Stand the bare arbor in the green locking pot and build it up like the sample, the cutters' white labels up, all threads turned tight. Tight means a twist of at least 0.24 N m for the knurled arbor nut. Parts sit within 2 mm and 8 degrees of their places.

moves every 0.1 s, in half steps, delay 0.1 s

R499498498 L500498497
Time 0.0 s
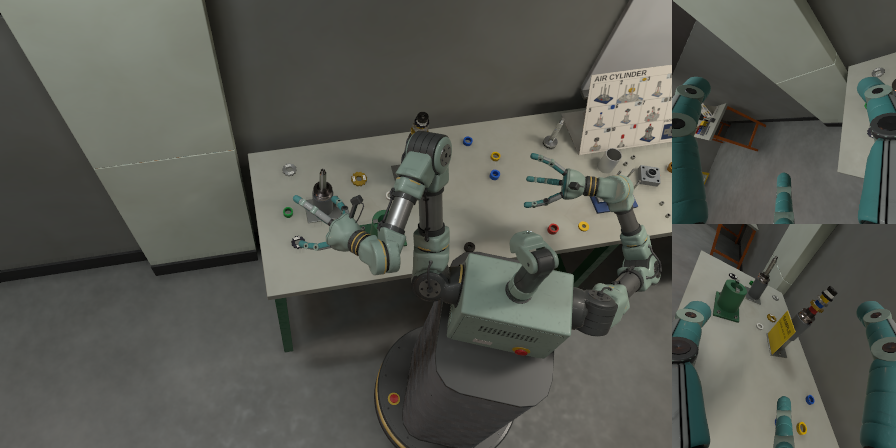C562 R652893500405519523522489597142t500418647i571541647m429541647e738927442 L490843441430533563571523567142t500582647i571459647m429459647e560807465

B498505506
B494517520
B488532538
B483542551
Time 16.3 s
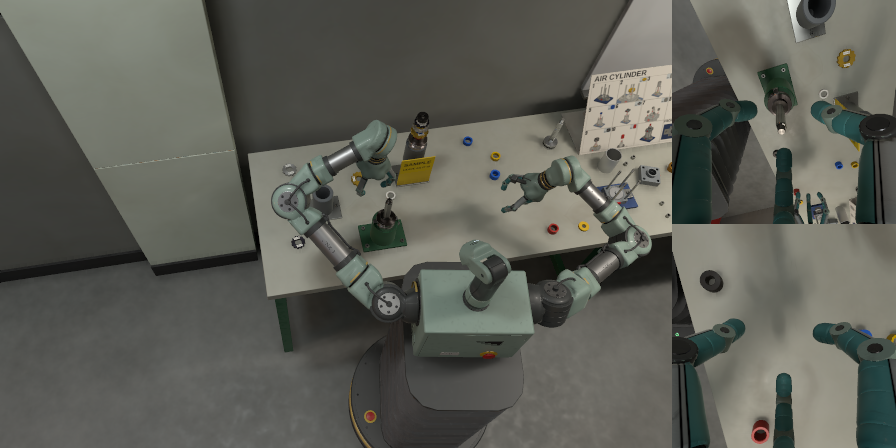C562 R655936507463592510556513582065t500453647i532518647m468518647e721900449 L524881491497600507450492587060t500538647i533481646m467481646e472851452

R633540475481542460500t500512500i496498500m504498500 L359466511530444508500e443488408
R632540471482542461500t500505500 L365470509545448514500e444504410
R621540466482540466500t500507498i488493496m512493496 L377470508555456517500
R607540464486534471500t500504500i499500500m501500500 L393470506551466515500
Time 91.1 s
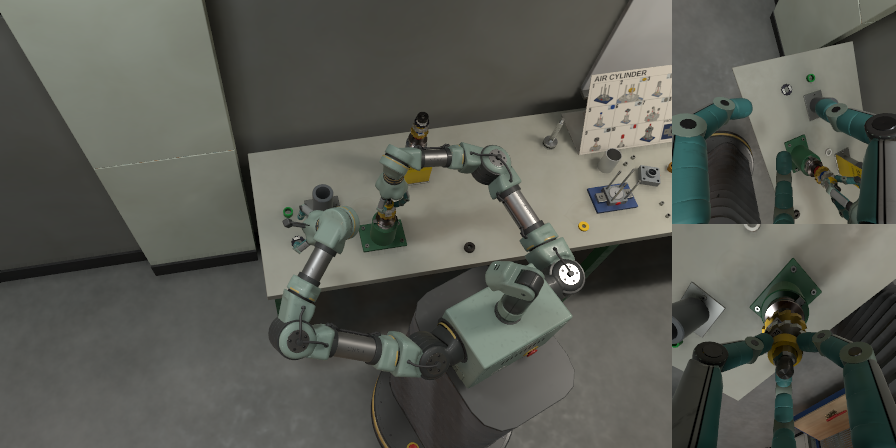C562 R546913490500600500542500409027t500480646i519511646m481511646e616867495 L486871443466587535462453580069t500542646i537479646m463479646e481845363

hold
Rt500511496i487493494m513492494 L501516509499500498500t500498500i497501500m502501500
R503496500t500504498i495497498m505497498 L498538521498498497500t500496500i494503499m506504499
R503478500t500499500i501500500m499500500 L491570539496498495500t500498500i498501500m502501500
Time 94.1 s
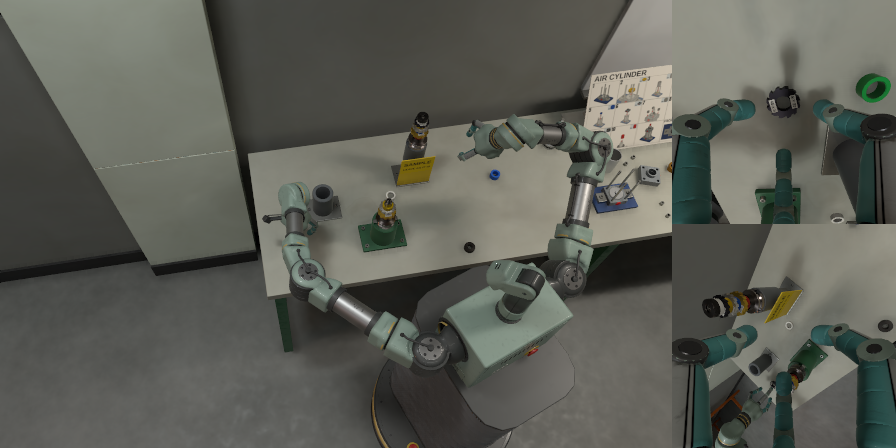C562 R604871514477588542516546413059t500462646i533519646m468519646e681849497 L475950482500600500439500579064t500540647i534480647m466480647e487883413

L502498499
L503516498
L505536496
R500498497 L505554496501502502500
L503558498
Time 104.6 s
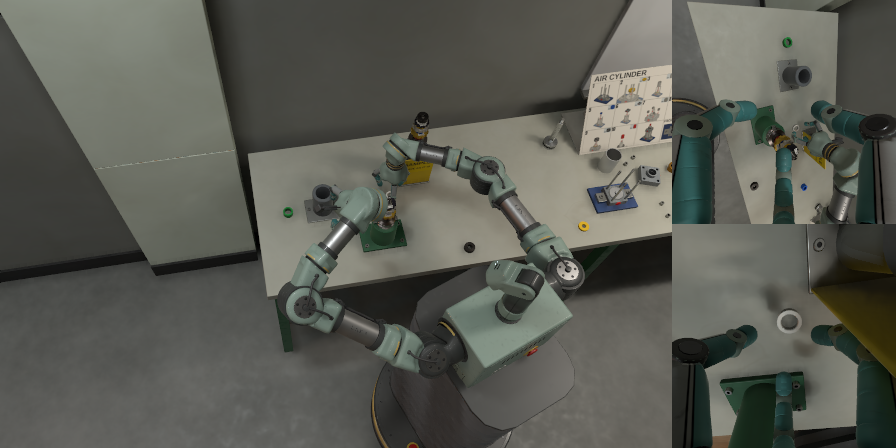C562 R553950526500600500589500454059t500462646i533519646m468519646e618885498 L509871461476587543447452569060t500538647i533481647m467481647e485841381

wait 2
R504498499 L506496501
L507496502
R504498499
R504496499
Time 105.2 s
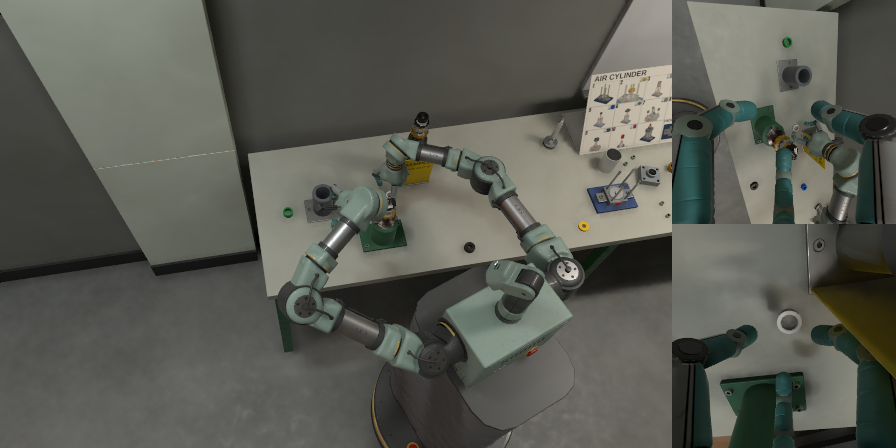C562 R554950527500600500589500454059t500462646i533519646m468519646e618885498 L509871461476587543447452569060t500538647i533481647m467481647e485841382

hold
hold
R503500498
R506518498
R506538498
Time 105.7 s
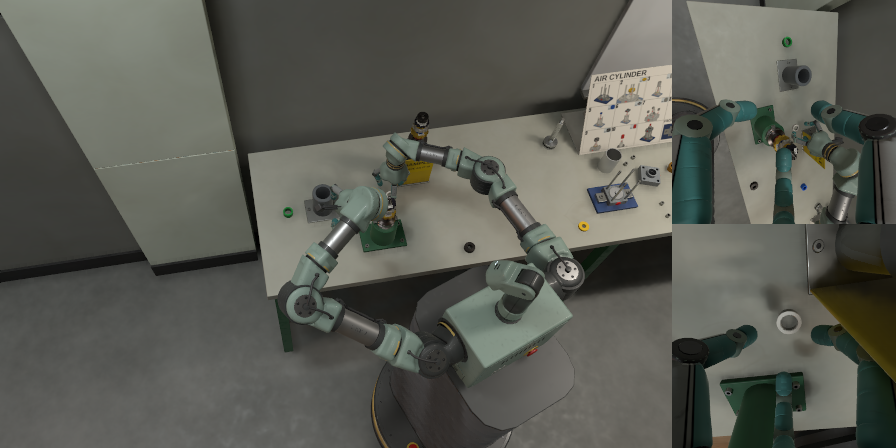C562 R554951527500600500589500454059t500462646i533519646m468519646e619886498 L509871461476587543447452569060t500538647i533481647m467481647e485841382

R506554498
R505558496
R505552496
R503540498
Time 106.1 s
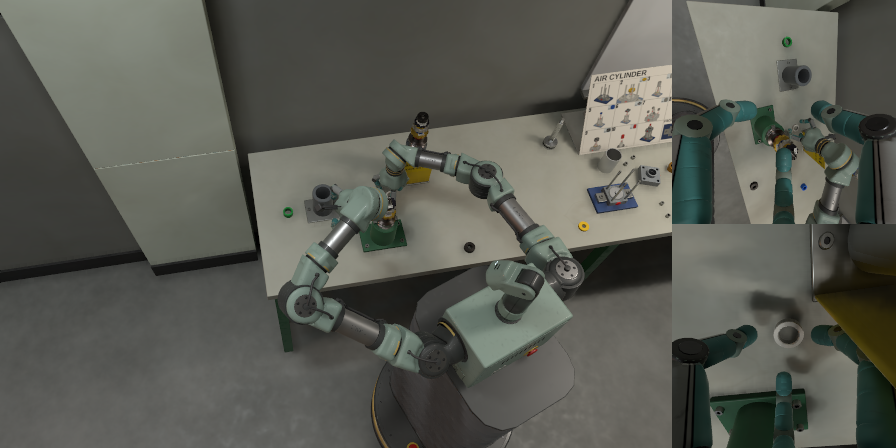C562 R554962527500600500589500454059t500462646i533519646m468519646e618892498 L509871461476587543447452569060t500538647i533481647m467481647e485841382

R503522498
hold
hold
hold
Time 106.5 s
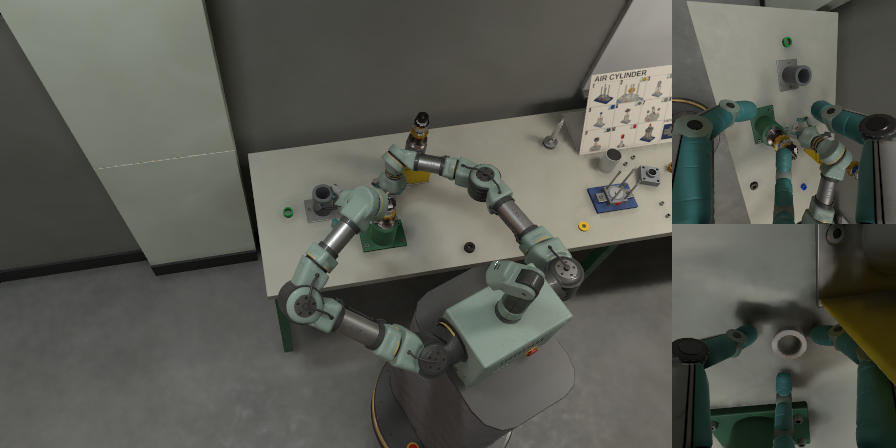C562 R554964526500600500589500454059t500462646i533519646m468518646e618894497 L509871461476587543447452569060t500538647i533481647m467481647e485841382

Rm499501501
Rt500504501i497498501m503499501
Rt500504500m504498500
Rt500505500i496498500m504498500
Rt500506500i495497500m504498500
Rm504498500
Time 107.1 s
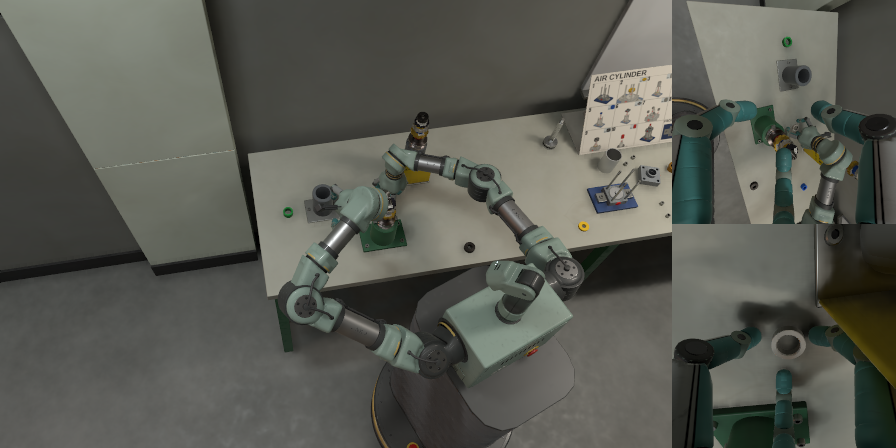C562 R554964527500600500589500454048t500470647i528517647m472516646e618894497 L509871461476587543447452569060t500538647i533481647m467481647e485841382

Rt500505500i496497500
Rt500505500i496497500m504498500
Rt500505500i496497500m504498500
Rt500505500i496497500m504498500
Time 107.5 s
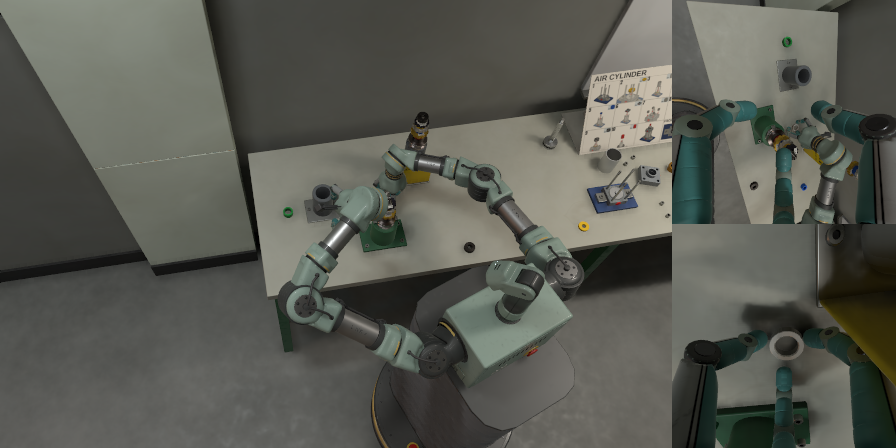C562 R554964527500600501589500454039t500475647i525514647m476514646e618894497 L509871461476587543447452569060t500538647i533481647m467481647e485841382

Rt500505500i496498500m504498500
Rt500501500i499500500m504498500
Rm504498501
Ri501500500m504498501
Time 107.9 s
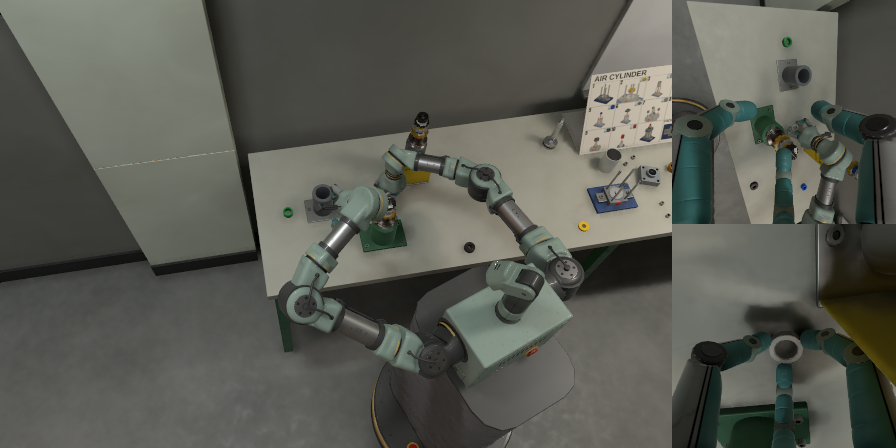C562 R554964527500600501589500454033t500477647i523514647m480512647e618894497 L509871461476587543447452569060t500538647i533481647m467481647e485841382

Rm504497500
Rm505497500
Rm505497500
Rt500504499i496498499m503498499
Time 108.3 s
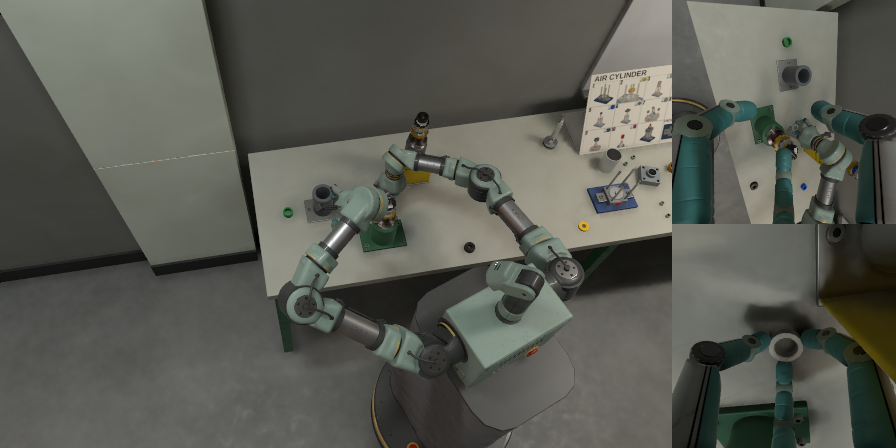C562 R554964526500600500589500454031t500476647i524514647m484510647e618894497 L509871461476587543447452569060t500538647i533481647m467481647e485841382

Rt500509497i489494496m508495496
Rt500514494i483490492m513492492
Ri483489492m515491491
Rm514492492
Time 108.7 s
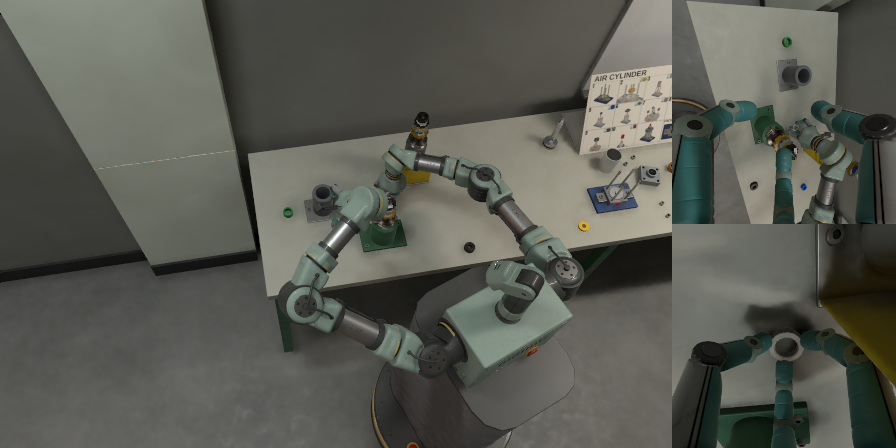C562 R554964527500600500589500454027t500479646i522514646m485508646e618894497 L509871461476587543447452569060t500538647i533481647m467481647e485841382

hold
hold
R503480498
R503460498502500503500
R505430496507500510500t500510496i486490494m511494495e533472518
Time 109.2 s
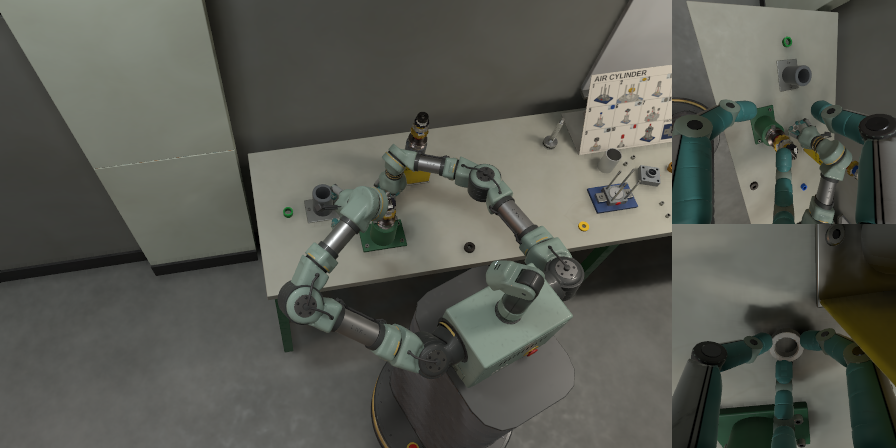C562 R554963527500600501589500454027t500479646i522513646m485508646e619892498 L509871461476587543447452569060t500538647i533481647m467481647e485841382

R505410494515500517500t500508497i489491495m508496496e556466526
R506398488525500524500
R505394484534498532500
R503388478540498538500t500510496i488491494m509495495
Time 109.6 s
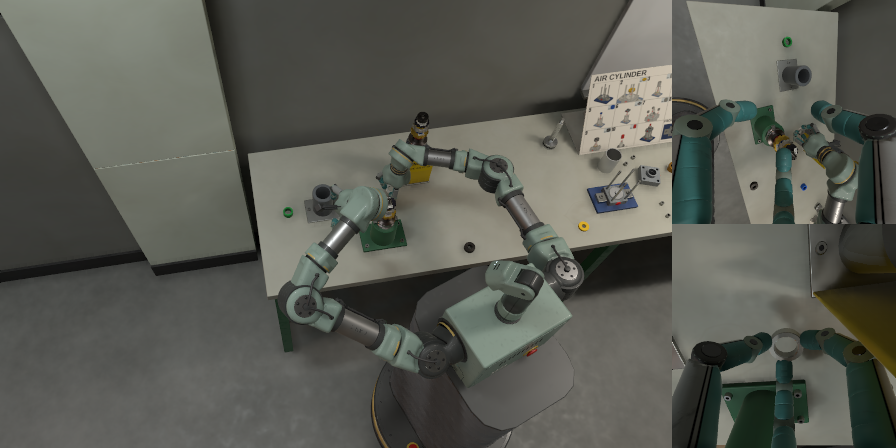C562 R554947526489599512588516455027t500478646i523513646m485509646e632885503 L509871461477587543447452569060t500538647i533481647m467481647e485841382

R502380469541498542500i487491494m510495495
R498374460534498537500
R496374454520496525500t500511495i486490493
R491376447501496504500
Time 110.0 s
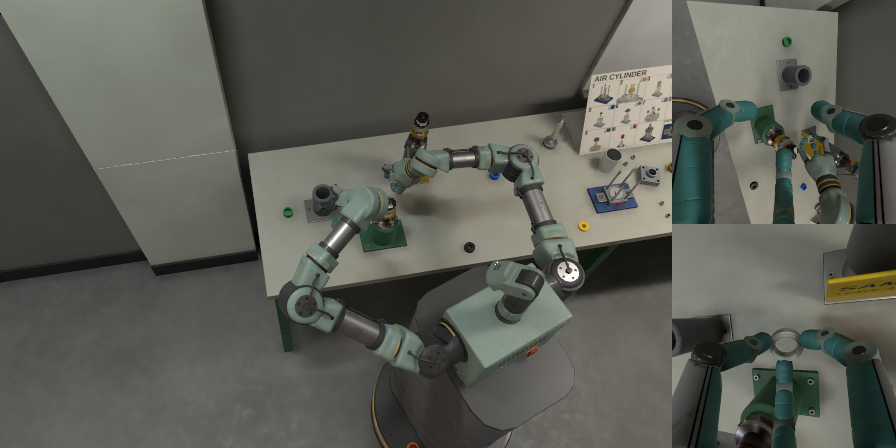C562 R553925521465587535581547464027t500478646i523513646m486509646e644877506 L510871461476587543447452569060t500538647i533481647m467481647e485841382

R488380439481496484500t500512495i485490493m511494494
R483388429465498469500
R479398417455498456500t500513494i483489492m513493493
R476416406456498453500
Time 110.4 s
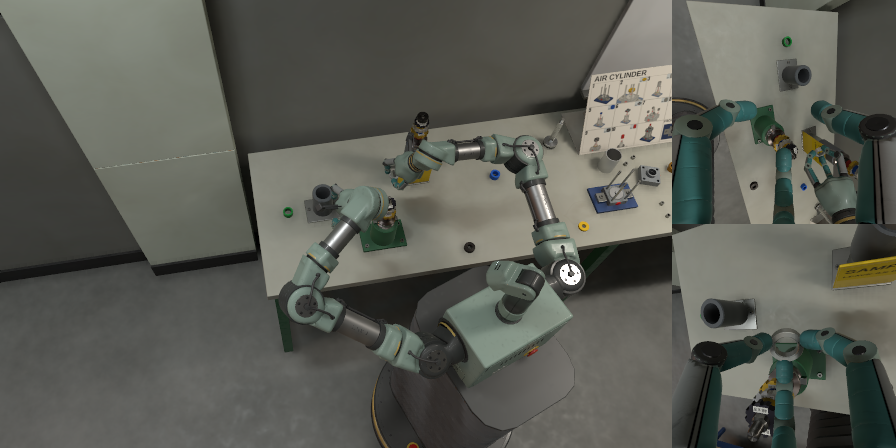C562 R550902507478596519587528459027t500479646i523513646m486509645e632858500 L510871462476587543447452569060t500538647i533481647m467481647e485841382

R477438400463498460500
R482470414476498470500i484489492m512493493
R491500440487498482500
R498514467
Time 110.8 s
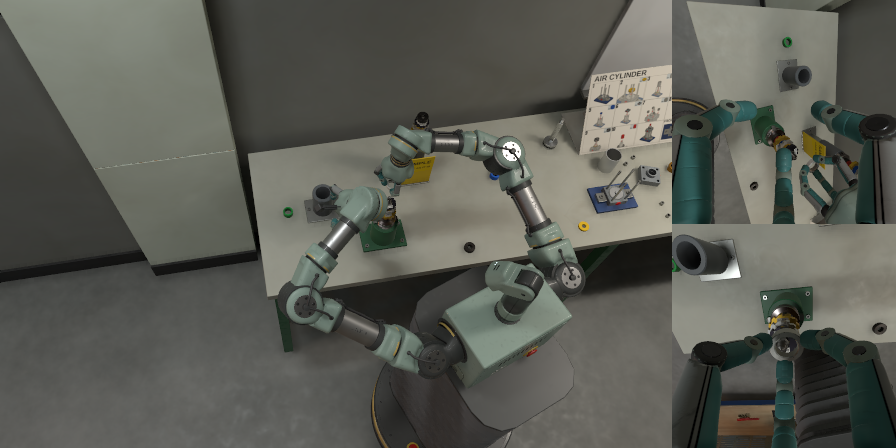C562 R547894492498600502590503457027t500479646i523513646m486509645e617849489 L509871461477587543446452569060t500538647i533481647m467481647e485841382

R503512488
hold
hold
hold
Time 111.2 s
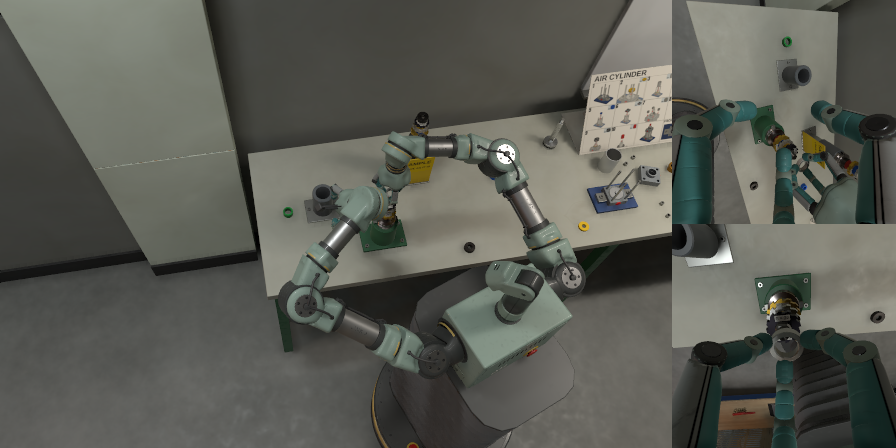C562 R547896489500600500591500458027t500479646i523513646m486509645e616849489 L510871462476587543447452569060t500538647i533481647m467481647e485841382

hold
R503498498
R503504498
R502512493
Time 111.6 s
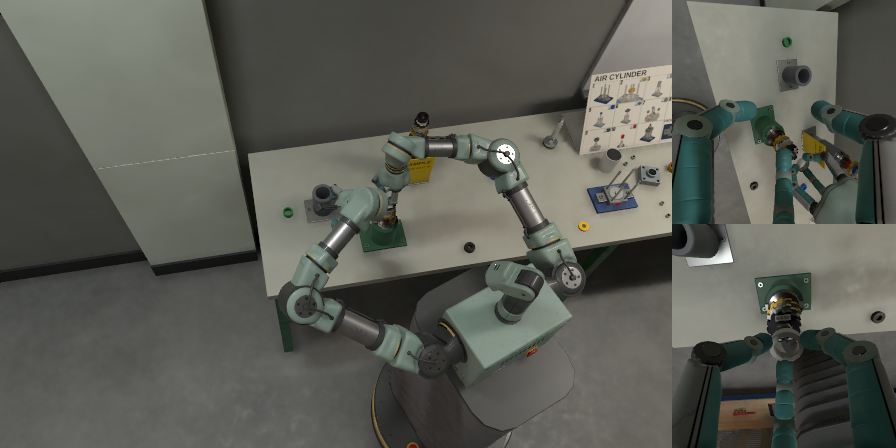C562 R546896489500600501591500458027t500479646i523513646m486509645e616850489 L509871461476587543447452569060t500538647i533481647m467481647e485841382

R501520492e493526508
R500522493
R501524494t501512495i484488492m511493495
R502524496
